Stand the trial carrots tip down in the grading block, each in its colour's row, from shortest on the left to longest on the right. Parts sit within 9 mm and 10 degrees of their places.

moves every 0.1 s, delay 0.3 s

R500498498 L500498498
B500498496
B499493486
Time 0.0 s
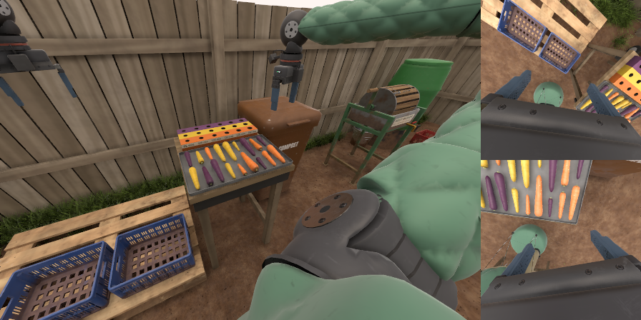C538 R539552395500600500570500571110e642490322 L348542374500600500570500571110e349504248 E455537

L502499499 B498486472
B497479458
B496473446
B495468435
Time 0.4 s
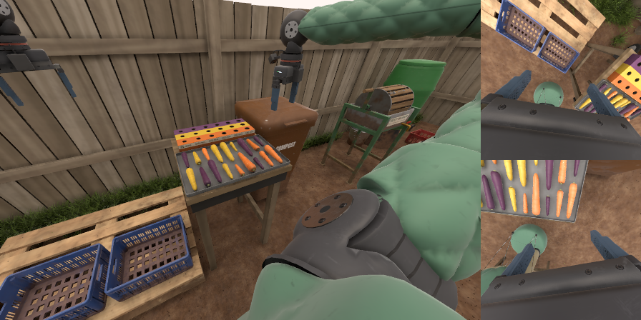C538 R539552395500600500570500571110e642490323 L348542374500600500570500571110e349504247 E455537

R500498498 B494463426
B494461422
B493461422
B493462422
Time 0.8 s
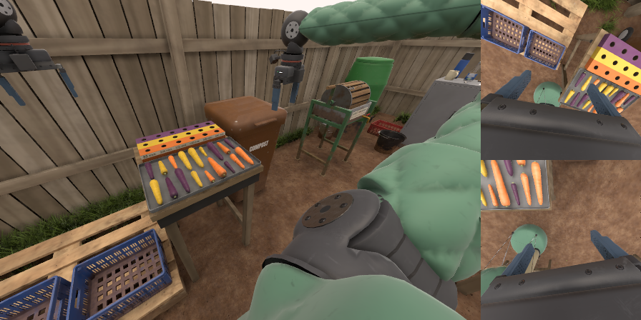C538 R539552395500600500570500571110e639490324 L349542375500600500570500571110e347504243 E455537

B493463426
B495468436
B496472442
B497479456
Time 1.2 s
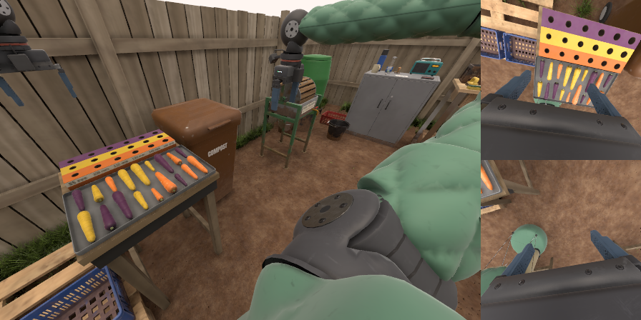C538 R539552395500600500570501571110e639490323 L349542374500600499570501571110e346504243 E455537

B498485469
B499492485
hold
hold
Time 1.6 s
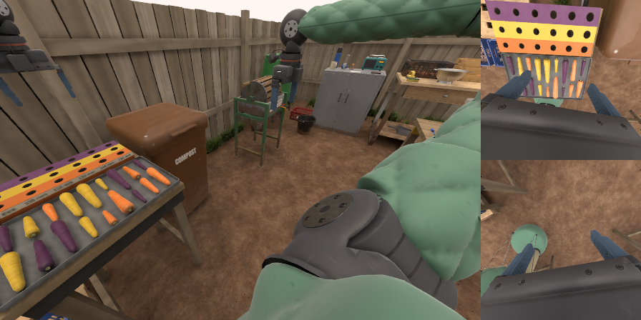C538 R538552394500600500570500571110e640489322 L348542374500600499570501571110e346504245 E454537

hold
hold
hold
hold
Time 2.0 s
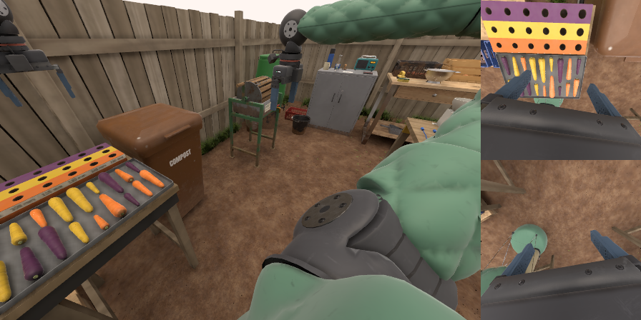C538 R538552395500600500570500571110e642489322 L348542374500600500570500571110e348504248 E455537

hold
hold
E505499
E524496
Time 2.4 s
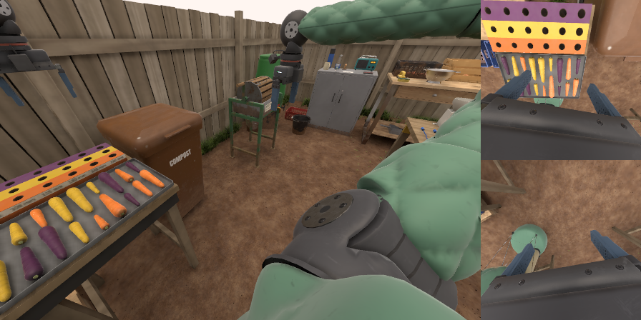C538 R539552395500600500570500571110e642490322 L348542374500600500570500571110e348504248 E455537

E555491
E590485
E621480
E639477
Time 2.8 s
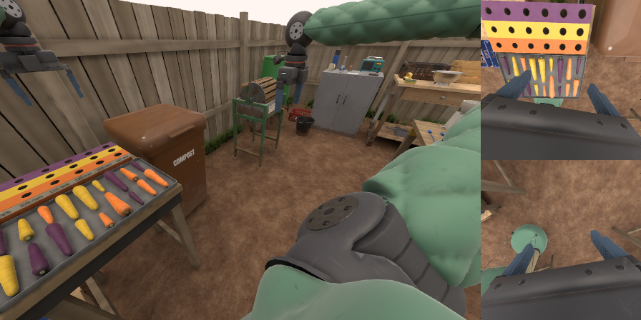C538 R546552393500600500573500568110e647490316 L355542380500600500573500568110e350504254 E457536

E644476
E635478
E611481
E575487
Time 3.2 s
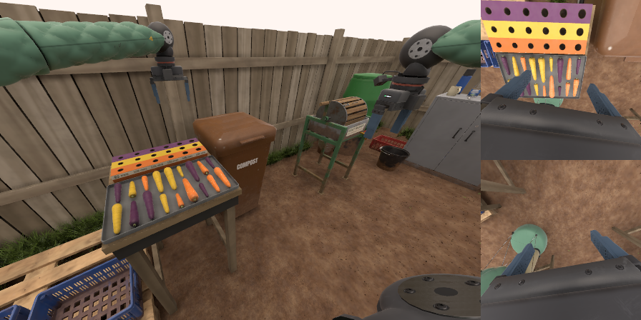C533 R618555352500600500596500527110e672492237 L443544428500600500596500527110e381506319 E484532

hold
hold
hold
hold
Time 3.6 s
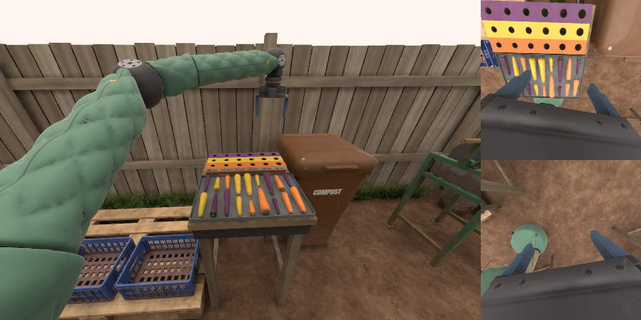C529 R663557287500600500598500483110e661494160 L538546432500600500598500483110e434508360 E510527

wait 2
L499500497500500500460
L499509490499500500460
L498521481497499500460
L498534471493498500460
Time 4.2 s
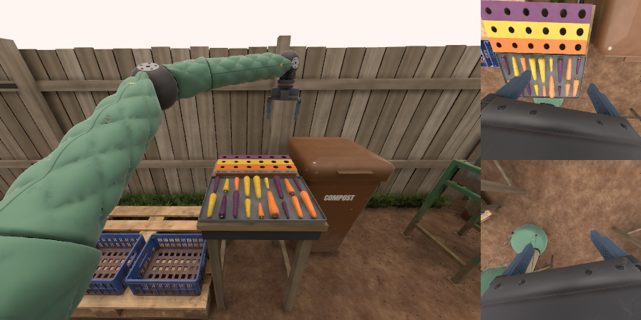C529 R665557281500600500598500479110e659494154 L545546430500600500598500479110e439508363 E512527

L498541465490496501461
L498544461488496501500e495524509
L498545460488496501500e496524509
L498544460488496501500e496526509
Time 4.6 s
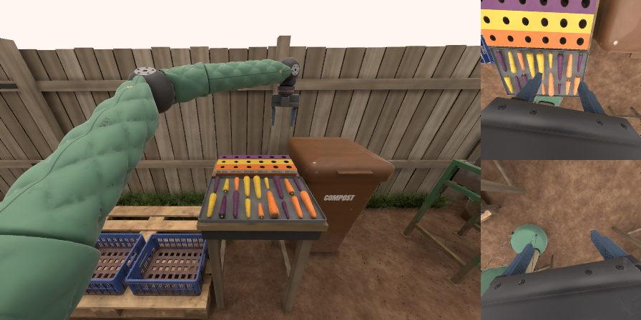C529 R665557281500600500598500479110e659494154 L545554424499600495598500480064e435512364 E512527

L499544460487496501500e497529509
L498543461487496501500e498531509
L498543462487496501500e498532508
L499543461486495501500e499533508
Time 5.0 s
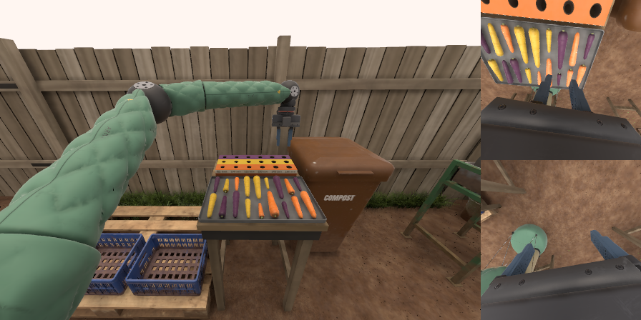C529 R665557281500600500598500479110e659494154 L545573408498598479599499486035e430521367 E512527

L499543461485495501500e501535508
L499543460484495501500e501539508
R499499499 L498540463484495501500e500537506
L499533469487496501500e502532505
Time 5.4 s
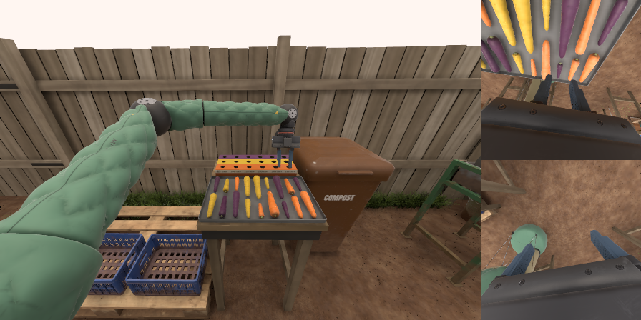C529 R665557281500600500598500479110e659494154 L545591392498592462600499493035e427532370 E512527

L499525477493497501500e502523503
L499511488498499500500
L499504494
hold
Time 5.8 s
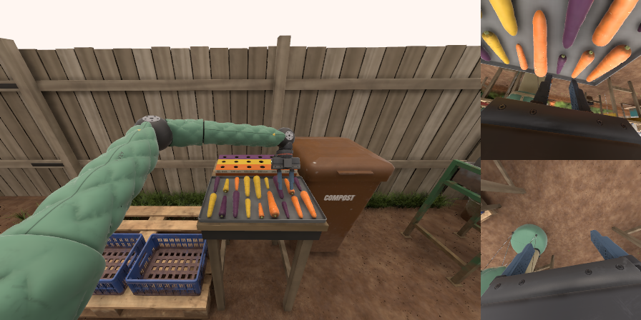C529 R665557281500600500598500479110e659494154 L545609378500582443600500500035e425545372 E512527

hold
hold
hold
hold
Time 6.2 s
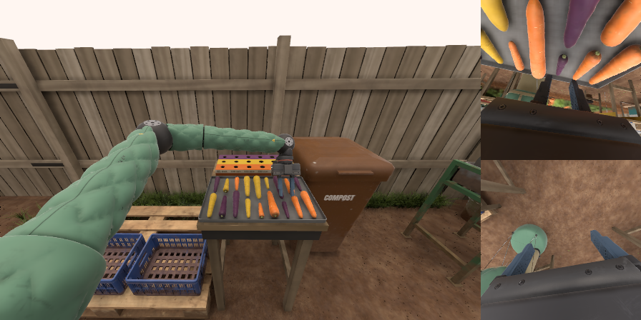C529 R665557281500600500598500479110e659494154 L545612375500581441600500501035e424547372 E512527

L499497499
hold
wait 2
L497510500500500500503
L497521500499501500500
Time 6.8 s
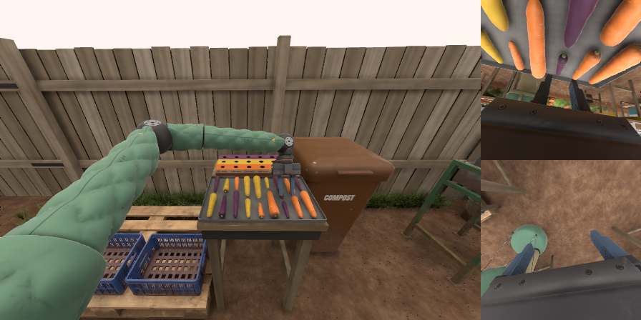C529 R665557281500600500598500479110e659494154 L545611375500581441600500501035e424547372 E512527

L497526499
L499522499e509512502
L499516499e506508501
L499510499
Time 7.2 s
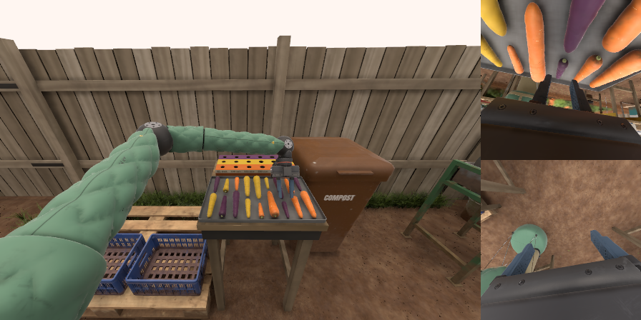C528 R665557281500600500598500479110e659494154 L545616375500581441600500500038e424550373 E512527

hold
L499500500
L499499500501500500495
hold
